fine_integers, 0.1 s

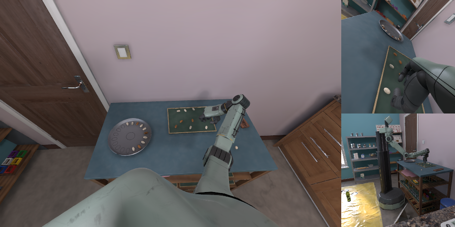R 588 344 889, 8 6 -100, -62 79 0, 11, tips 22 35 129, 24 78 130, 8 53 90, -13 49 80. Base. Camera 74 63 1602, 37 53 -76, 82 -58 0
58804,34369,88857,-9918,28816,478,1073,2219,3534,12887,2364,7763,13023,760,5270,8963,-1322,4855,7952,0,0,0

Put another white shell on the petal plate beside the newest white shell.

58769,34345,87240,-9877,29110,349,1088,2228,3513,12890,2355,7770,13017,742,5197,8903,-1320,4882,7888,7,-3,-1
